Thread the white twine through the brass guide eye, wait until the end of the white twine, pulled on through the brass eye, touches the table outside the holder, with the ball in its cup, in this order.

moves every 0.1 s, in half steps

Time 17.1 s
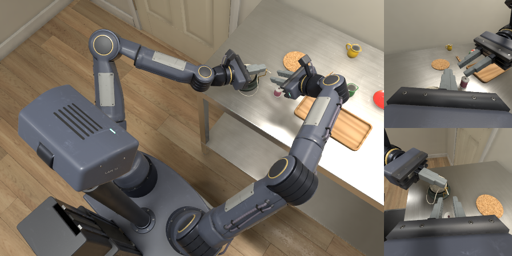C565 R560724400450558564573488568024e548679296 L551721407591525532533500406000e425685408

R493502511521486475500
R493502511521486472500
R493504511520486474500
R492502509518488478496
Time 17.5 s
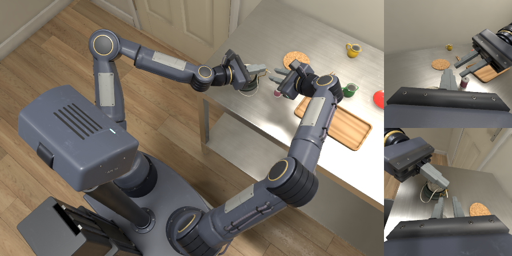C565 R559725403454558567561466572017e548679295 L551721407591525532533500406000e425685408

R491502508513492484500
R489502506508496491500
R489502506
R491502505
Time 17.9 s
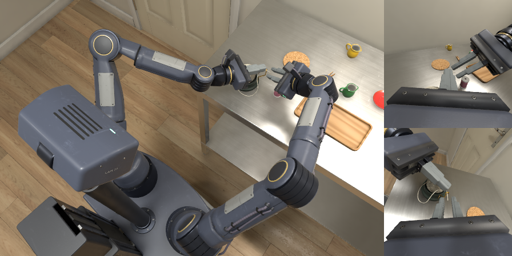C565 R557725404455557569557459571017e548678295 L551721407591525532533500406000e425685408

hold
hold
R499498498500500500483
hold
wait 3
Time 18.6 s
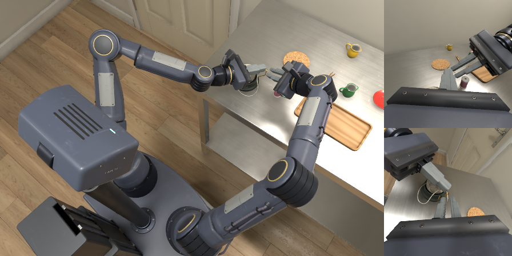C565 R557725405455557569557459571004e548678295 L551721407591525532533500406000e425685408

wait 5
L499498498500500500516
hold
hold
hold
hold
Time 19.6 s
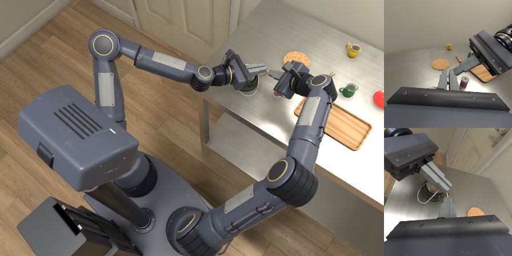C565 R557725405455557569557459571000e548678295 L551721407591525532533500406011e425685408

hold
L497498500500500500506
L494494499
R502498496500502500500 L493490501500500500506
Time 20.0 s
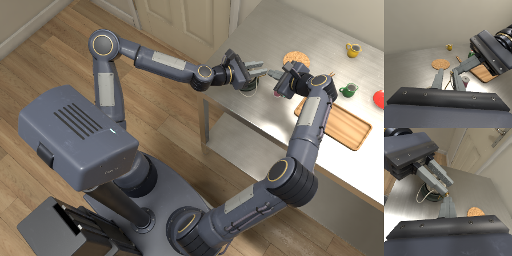C565 R557725405455557569557459571000e548678295 L551721408591525532533500406022e424685407

R508498494500504503500 L490486500
R516496487499510506500 L484480503500502500500
R521496478496516508500 L471472503
R523496468494522512500 L457462504500504503504
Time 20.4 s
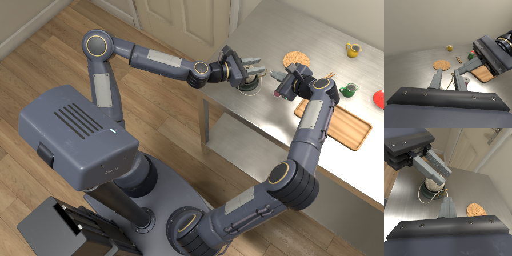C565 R560725402458557571563462568000e548677292 L548717408592526531532500405028e420681404

R521498462494528515500 L446458503498506504500
R519500456494532518500 L436456503498508504500
R516500456494532518500 L433458500498508504500
R513504456494532518500 L433458500498508504503
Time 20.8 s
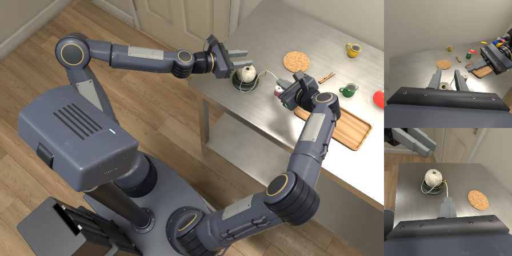C565 R563725394467555577580473554000e545672283 L536709409592529526527500404032e407669389

R510506456491534518500 L437460502498508504500
R502512455491534518500 L447468502500506503500
R493520457494532518500 L462478500500504503500
R484528461494532518500 L476488499
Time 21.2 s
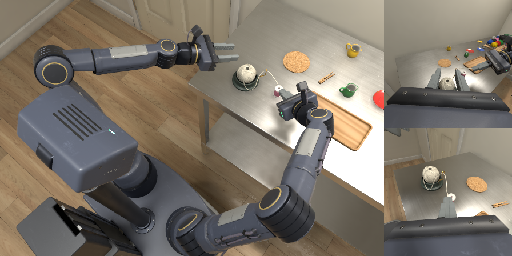C565 R564728385479555581593486534000e539667275 L525702410592531522523500403035e401661370

R475532469493532516500
R469532481493526513500
R467534494496520511500
R467532507498512507500
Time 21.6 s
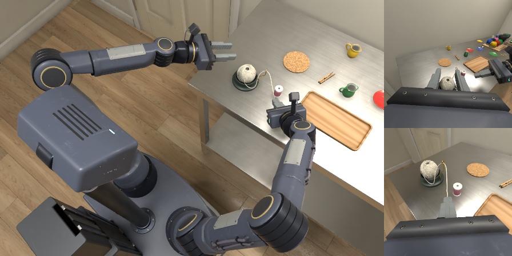C565 R559735381489557582599498515000e535664271 L524702410592531522523500403035e401660368

R465528518498506504500
R471522528
R476518537
R480514542
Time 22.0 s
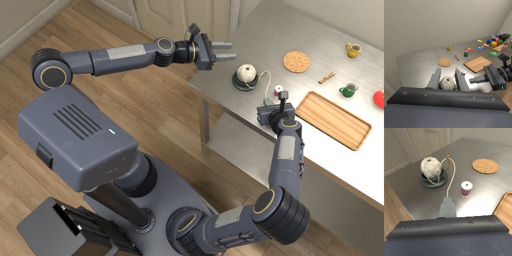C565 R553740387490557581599500513000e537666276 L524702410592531522523500403035e401660368

R484512541
R491510533
R498508523
R499504511
